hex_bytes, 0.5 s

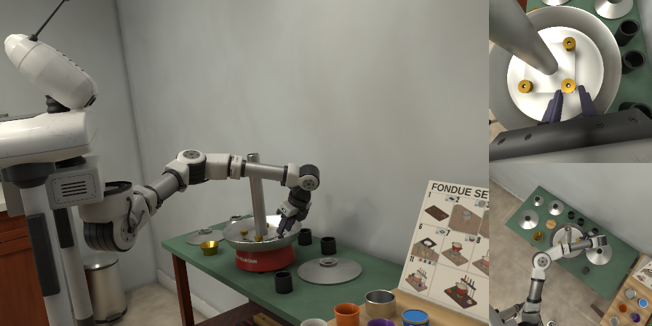R 72 532 1552, -39 83 40, 72 0 70, 30. Base. Camera 652, -2 19 98, 99 11 0

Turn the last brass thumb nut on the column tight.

8F57A88A3800800800BA7800800800
